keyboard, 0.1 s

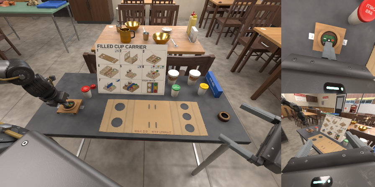R 264 316 195, -67 7 74, 70 -28 66, 110. L -412 552 455, 2 95 32, 100 0 -7, 0. Base. Head 27 46. Camera 604, 0 72 70, 100 0 0

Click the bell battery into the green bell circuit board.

L> f3 k1
